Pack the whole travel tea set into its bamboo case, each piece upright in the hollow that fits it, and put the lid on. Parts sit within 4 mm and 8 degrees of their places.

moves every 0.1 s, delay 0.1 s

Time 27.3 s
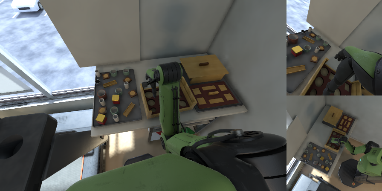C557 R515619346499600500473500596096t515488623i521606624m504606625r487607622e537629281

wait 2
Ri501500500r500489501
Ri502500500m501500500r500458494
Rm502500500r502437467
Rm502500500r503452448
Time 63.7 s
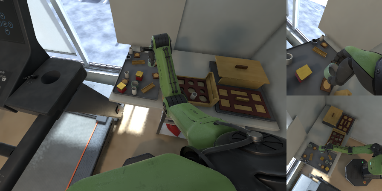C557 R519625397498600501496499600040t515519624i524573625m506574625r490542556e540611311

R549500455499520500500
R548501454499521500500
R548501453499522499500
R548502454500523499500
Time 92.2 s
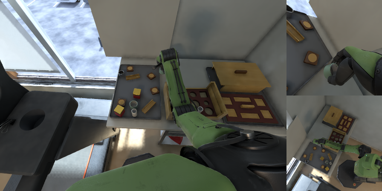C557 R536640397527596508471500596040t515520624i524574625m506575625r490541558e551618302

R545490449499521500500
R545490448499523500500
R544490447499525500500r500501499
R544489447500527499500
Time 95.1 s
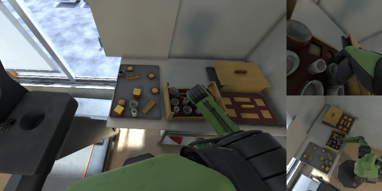C557 R583651342526596487545500589040t515520624i524574625m506575625r490543556e598615263

R500500500t500504500i500498500m500498500
Rt500499500i500501500m500501500
Rt500498500i500502500m500502500
R500497500t500497500i500504500m500503500
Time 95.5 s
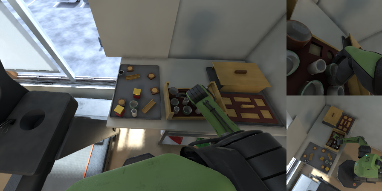C557 R583651342526596487545500589043t515518624i524575625m506576625r490543556e598615263

R500488500500502499500t500497500i500504500m500504500
R499475501501504498500m500502500r500499502
R499462501501503496500t500498500m500501500r500499505
R497454501500502495500i500501500r500499505
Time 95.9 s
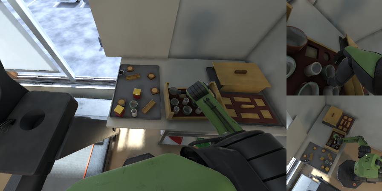C557 R582644342527595487548498588049t515515624i524579625m506580625r490542557e598615265

R491458504501498497500r500499506
R481468510502492500500r500499505
R466482517500486504500r500499504
R453492523499481507500t500501500
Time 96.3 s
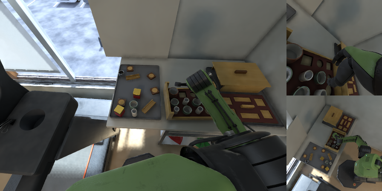C557 R577628345531595491542495591050t515514624i524579625m506580625r490541564e596614274

R445501528498477508500t501505500i500498500m500498500
R443505531499475507500t500502500
R442507533499475506500t500505500i499497500m500497500
R441507533500477506500t500499500i500499500m500499500
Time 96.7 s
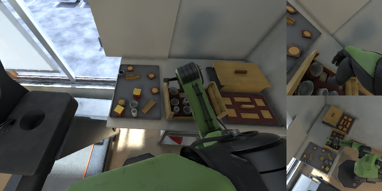C557 R554629357523597497510501600046t515517624i524578625m506578625r490540566e576623282

R440507532500479506500t500499500
R440508531500481506500
R440508531500483506500
R440507531500485506500
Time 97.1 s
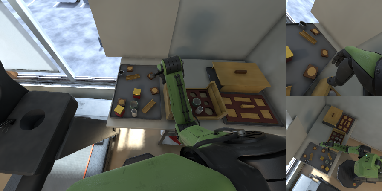C557 R529631370515599502480501598045t515517624i524577625m506577625r490540566e552625289

R440507531499487506500
R440508531499489506500
R440508531498490505500
R440508531498490504500
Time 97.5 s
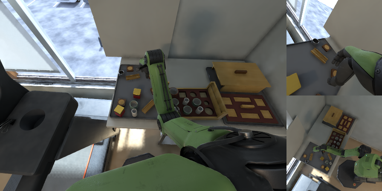C557 R504634383507600502462501593046t515517624i524577625m506577625r490540566e533620298

R440508531498491504500
R440509530499492504500
R445511527500494503500
R451515523500495502500
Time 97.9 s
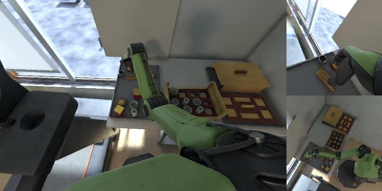C557 R479637395502600499450501587046t515517624i524577625m506577625r490540566e519607308

R464520516501497502500
R477523510501499501500
R490519505
R497508502
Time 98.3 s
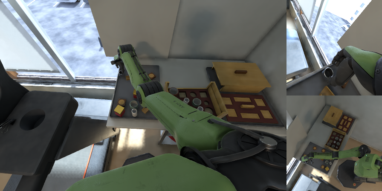C557 R465645401500600500446501584046t515517624i524577625m506577625r490540566e511594316

hold
R500501499500500500500
hold
R500500500
hold
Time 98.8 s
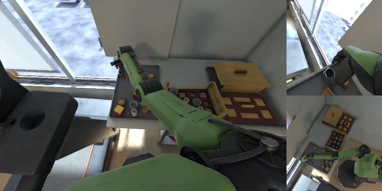C557 R464646401500600500446500584046t515517624i524577625m506577625r490540566e511592317

R501503500
R501508499
R501511499
R501513500500501500500t500503500i500498500m500498500
R500512501t500505500i500495500m500495500
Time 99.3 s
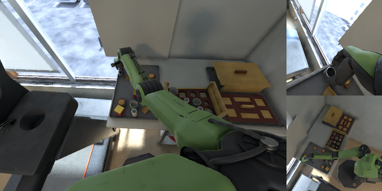C557 R464649401500600500446501584046t515517624i524577625m506577625r490540566e511593317

R500510500t500505500m500495500
R500506500t500504500i500495500m500495500
R500503500t500504500i500495500m500495500
R500501500t500504500i500495500m500495500
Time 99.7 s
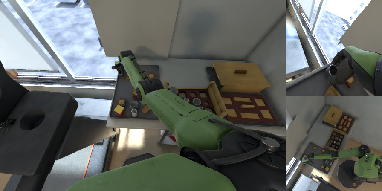C557 R464653401500600500447500585035t515521625i524572625m506572625r490540566e511591318

Rt500502500i499500500m500499500
Rt501507498i499498499m500497498r500500499
Rt501513497i499495499m500495498r500500497
R500500500t501515497i499493499m500493498
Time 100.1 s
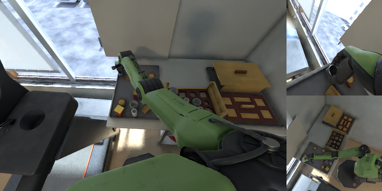C557 R464653401500600500447500585033t515522625i524570625m506570625r490540566e511591318

R500491500r500500497
R500480500i499493498m500493498r500500497
R505470499500500501500
R514466496500502501500r500500497
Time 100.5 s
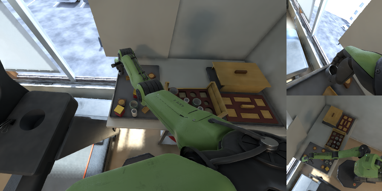C557 R465648401500600500447500585031t515523624i524570625m506570625r490540561e511593317

R529470491499505500500
R542476487498507500500r500501497
R553483483499510500500
R559487480499513500500
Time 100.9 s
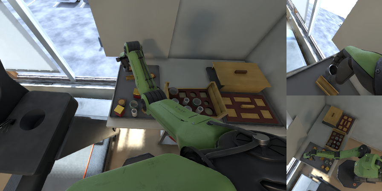C557 R478636397499600499454501589031t515523624i524569625m506570625r490541558e516602312

R562490478499515500500r500501499
R561490478500517500500
R562491477500519500500
R562491477500520500500t500514497r499501499
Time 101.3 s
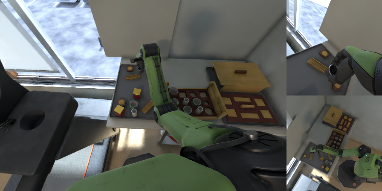C557 R500632390499600499472500596031t515523624i524569625m506570625r490542556e529615304

R562491477499521499500
R562491477499523499500
R563490476499526500500
R562490476500527499500
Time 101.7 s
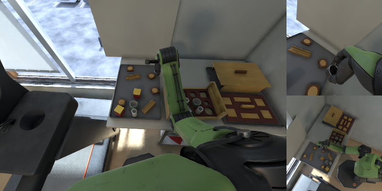C557 R529628379499600500506500600031t515523624i524569625m506570625r489543556e547621298

R562490475500528499500
R562490475501530498500
R562490476502530497500
R562490477504529496500
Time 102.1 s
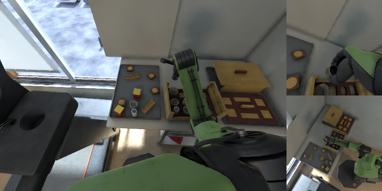C557 R554624368500600501546499589031t515523624i524569625m506570625r489543556e568620294

R559494479505526494500
R555500481504523494500
R544510485501520496500
R530520489499517499500
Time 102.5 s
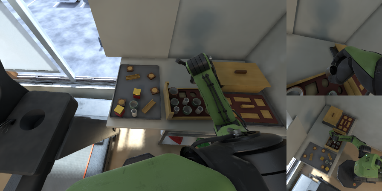C557 R577622360508599506574490567031t515523624i524569625m506570625r489543555e588614287

R517534494497515503500
R508545498497514506500
R502546500497510507500
R501537500499504505500
